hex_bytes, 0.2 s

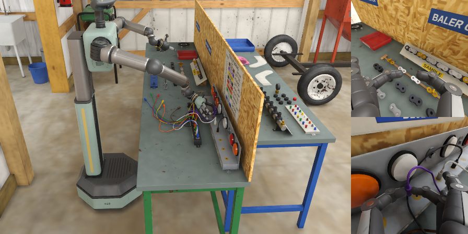R 260 991 1818, 77 40 -50, -53 -4 -85, 7, tips 0 -15 130, 23 77 145, 0 10 132, -23 78 145. L -12 830 2643, 70 47 54, 61 -1 -79, 25, tips 0 23 129, 23 -102 129, 0 -20 131, -23 -103 129. Base. Camera 1057, 0 49 87, 100 0 0

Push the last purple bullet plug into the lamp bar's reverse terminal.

87686D7CE800800800FFF8007FA8008007EA8088007FA8008007E8815800800800800800800CC6800800800800800800800800800800800800800800800
